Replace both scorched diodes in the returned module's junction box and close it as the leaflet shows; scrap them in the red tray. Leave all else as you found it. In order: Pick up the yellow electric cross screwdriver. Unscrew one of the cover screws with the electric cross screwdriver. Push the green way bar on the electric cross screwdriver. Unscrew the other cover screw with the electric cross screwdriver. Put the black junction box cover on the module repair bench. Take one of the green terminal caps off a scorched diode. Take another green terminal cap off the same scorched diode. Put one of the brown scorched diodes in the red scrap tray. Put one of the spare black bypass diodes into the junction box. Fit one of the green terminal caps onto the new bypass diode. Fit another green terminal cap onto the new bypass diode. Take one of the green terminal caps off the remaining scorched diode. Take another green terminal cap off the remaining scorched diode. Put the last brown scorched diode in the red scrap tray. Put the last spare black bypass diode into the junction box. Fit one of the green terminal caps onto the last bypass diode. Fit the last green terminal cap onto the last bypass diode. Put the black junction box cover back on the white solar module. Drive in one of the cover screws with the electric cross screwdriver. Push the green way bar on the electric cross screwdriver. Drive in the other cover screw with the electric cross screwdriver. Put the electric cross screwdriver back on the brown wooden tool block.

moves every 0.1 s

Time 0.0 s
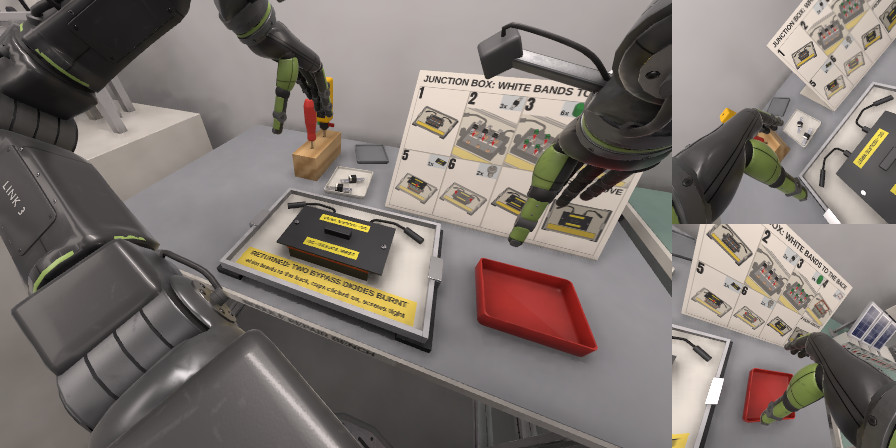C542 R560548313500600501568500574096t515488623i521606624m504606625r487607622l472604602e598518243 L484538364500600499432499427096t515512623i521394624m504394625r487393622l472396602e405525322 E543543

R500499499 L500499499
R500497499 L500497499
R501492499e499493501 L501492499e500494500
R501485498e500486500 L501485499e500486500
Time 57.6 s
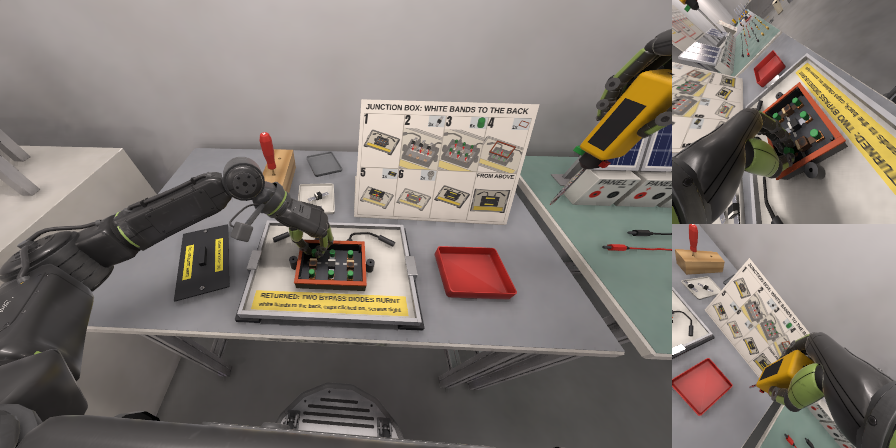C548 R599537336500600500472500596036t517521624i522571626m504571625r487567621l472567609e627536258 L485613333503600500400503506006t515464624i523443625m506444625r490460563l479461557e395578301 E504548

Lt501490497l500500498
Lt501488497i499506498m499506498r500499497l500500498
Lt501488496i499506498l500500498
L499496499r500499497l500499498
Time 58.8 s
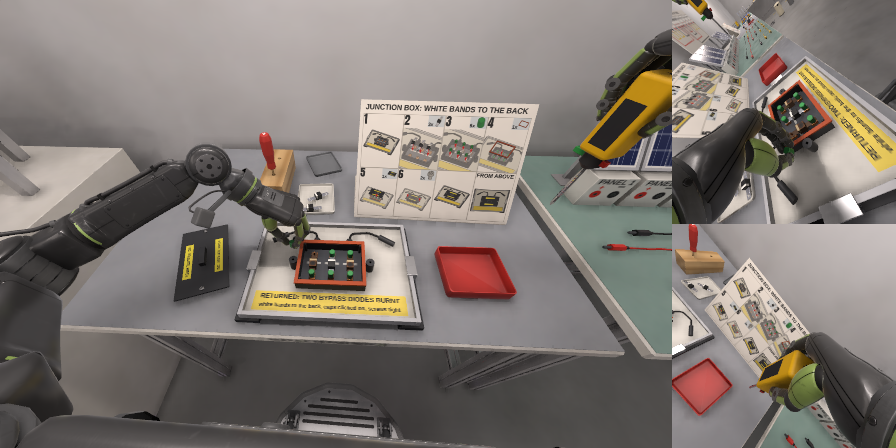C548 R599537336500600500472500596036t516520624i522571626m504572625r487567621l472567609e626536258 L470606335505600500400505506004t515464624i524444625m506445625r490458556l478458551e386574294 E504548

L473507501
L488512500m500504498
L496516500
L500516500e500503499
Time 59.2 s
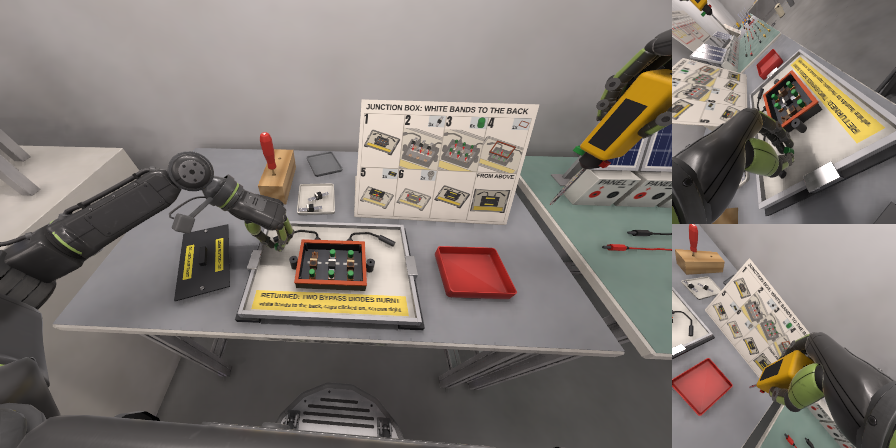C548 R599537336500600500472500596036t516520624i522571626m504572625r487567621l472567609e627536258 L464611335506600500400506506004t515464624i524444625m506445625r490457555l478458551e383575290 E504548

L500514499
L499510499
L499507499
hold
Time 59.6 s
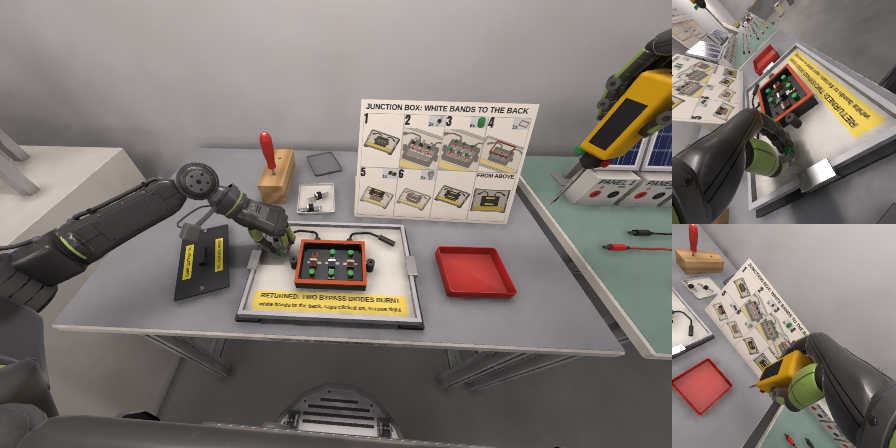C548 R599537336500600500472500596036t516520624i522571626m504572625r487567621l472567609e627536258 L464616336506600500400506506004t515464624i524444625m506445625r490457555l478458551e383576289 E504548

hold
Rt503534489 Lt501488496i499506498m500505498
Lt501486495i499507498m500506497
Lt501484494i498508497
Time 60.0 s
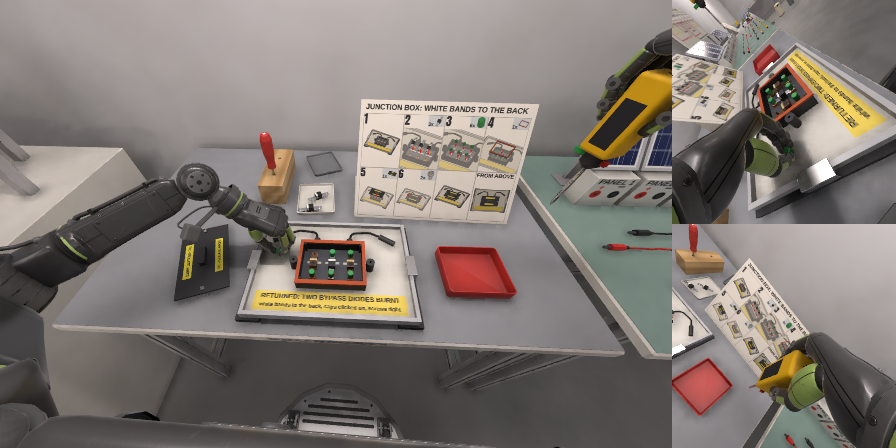C548 R599537336500600500472500596036t517520624i522571626m504572625r487567621l472567609e627536258 L464616336506600500400506506004t515463624i524444625m506445625r490457555l478458551e383576289 E504548

hold
Lt501489496i498506498m500505498
Lt500496499i500502499m500502499
Lt500501500i501499500m500499500
Lt500503500i501497500m500497500
Lt500504500i500496500m500496500
hold
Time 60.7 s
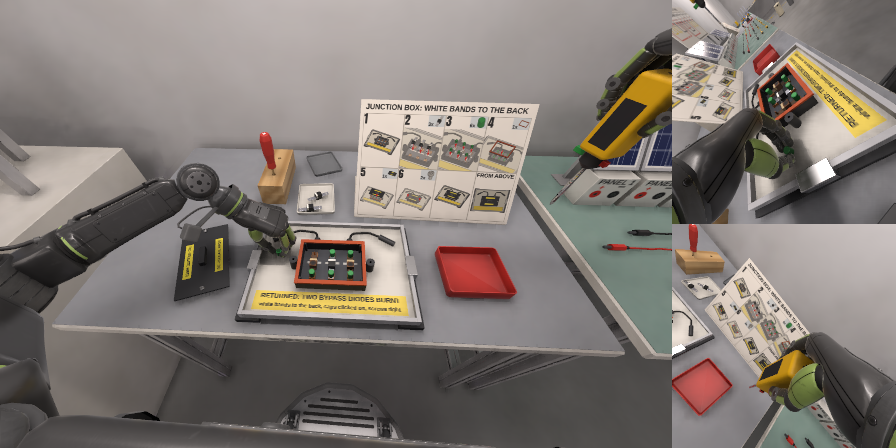C548 R599537336500600500472500596036t517520624i522571626m504572625r487567621l472567609e627536258 L464616336506600500400506506009t515466624i525441625m506442625r490457555l478458551e383576289 E504548

Lt500501500m500497500r500500501l500500501
Lt500501500i500499500r500501502l500501501
hold
hold
L499498499
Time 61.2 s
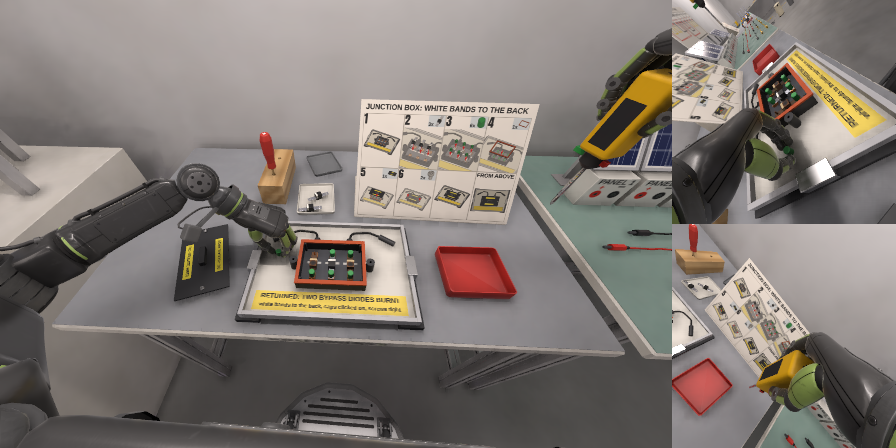C548 R599537336500600500472500596036t517520624i522571626m504572625r487567621l472567609e627536258 L464616336506600500400506506013t515468624i524439625m506440625r490458557l478459552e383576289 E504548

L499495499
L499490499r500500502l501500501
L499484499r500501504l501501503
L500481498m500499500
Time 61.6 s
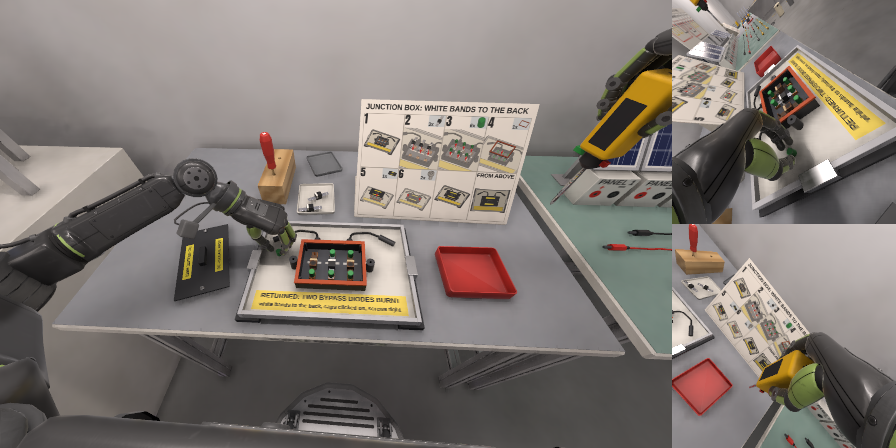C548 R599537336500600500472500596036t517520624i522571626m504572625r487567621l472567609e627536258 L464613335506600500400506506013t515468624i524439625m506439625r490459559l478459553e383574289 E504548

L506484494i499499500l501502503
L515489488r500500502l500501505
L528493478500500501500
L538497470r500500502
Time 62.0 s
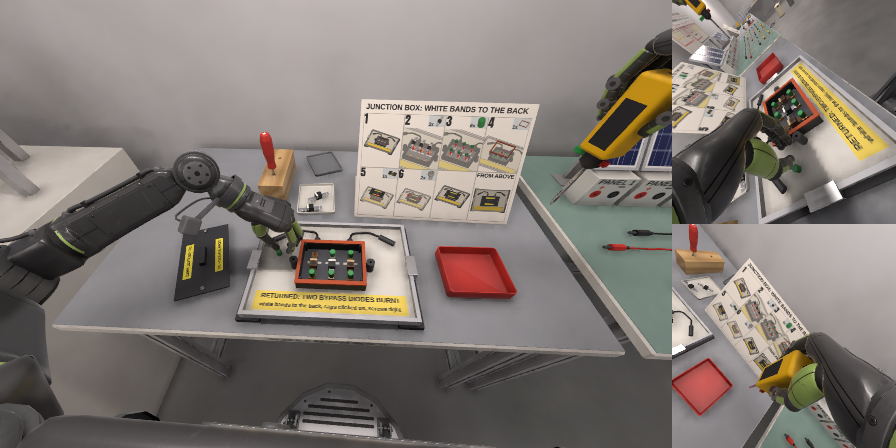C548 R599537336500600500472500596036t517520624i522571626m504572625r487567621l472567609e627536258 L470608330505600500400505506014t515468624i523438625m506439625r490459562l478461558e384574292 E504548

L539500470500500501500r500500502
L533501474e515503514
L520506483r500500502l501500501
L508511492500500500500
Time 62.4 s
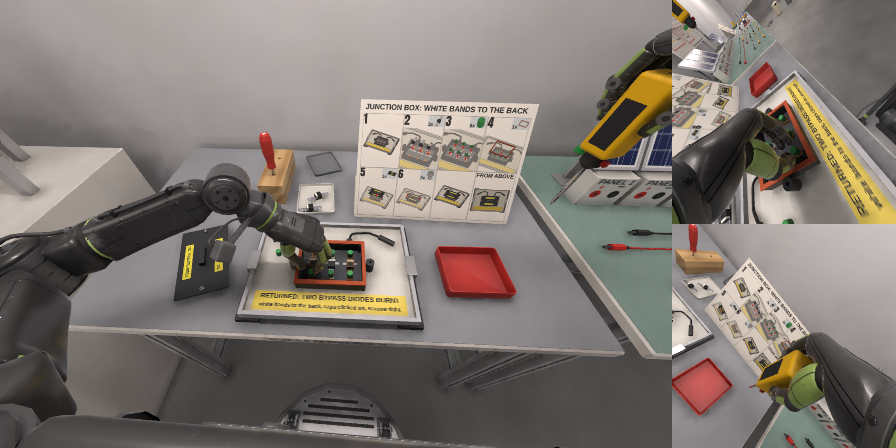C548 R599537336500600500472500596036t517520624i522571626m504572625r487567621l472567609e626536258 L484609320503600500400503506015t515468624i523438625m506439625r490459565l478461559e389576297 E504548

L501512497
L499508499r500501501
L499504499
hold
